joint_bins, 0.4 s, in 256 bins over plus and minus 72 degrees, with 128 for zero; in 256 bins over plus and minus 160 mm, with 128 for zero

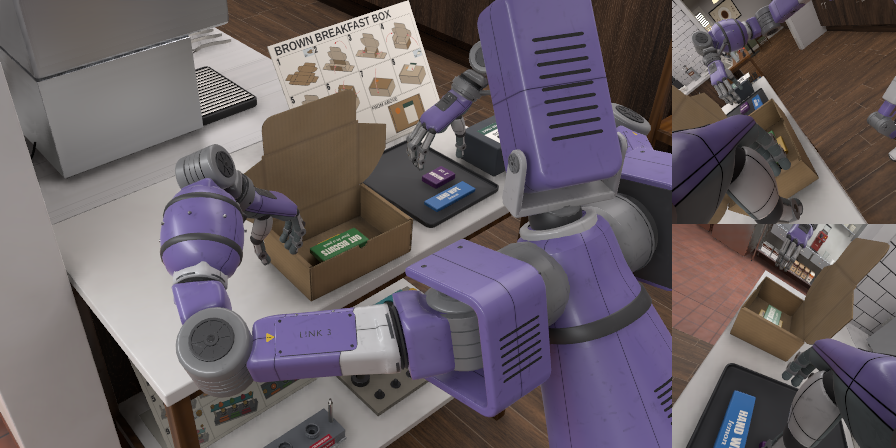R joints 107 50 -58 78 106 -86 -53, 565 -228 961, 0 1 -100, 19 98 1, 82, tips 15 -2 124, 21 95 125, 4 95 125, -13 96 122. L joints 106 61 -56 98 115 -89 -51, 475 225 991, 0 0 -100, 0 100 0, 36, tips 15 -21 124, 21 -72 125, 4 -73 125, -12 -73 121. Torso joints 352. Base. Camera -370 709 1783, 65 -46 -60, -59 -81 -2

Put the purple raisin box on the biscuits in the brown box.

136 110 126 79 126 106 80 218 128 128 128 128 128 128 128 128 128 128 128 128 128 128 128 128 128 128 128 97 128 128 128 128 128 128 128 128 128 128 128 128 128 128 128 128
